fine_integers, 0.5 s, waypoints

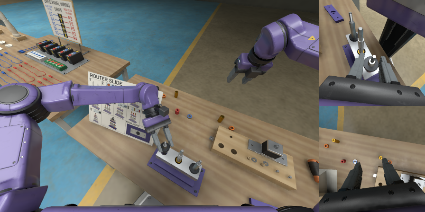R 546 -331 313, 34 -6 -94, -17 -99 0, 50. L 309 -22 186, -70 -34 -63, -44 90 0, 37. Base. Head 0 50. Camera 127 0 635, 64 0 -77, 0 -100 0
54574,-33123,31285,30525,-2634,5377,5048,30900,-2192,18585,5071,-22084,2469,3667,0,0,0,-10,8720

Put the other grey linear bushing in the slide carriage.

54571,-33120,31285,30525,-2634,5376,5048,30899,-2186,16812,5088,-22115,2494,3080,14,0,0,-13,8720
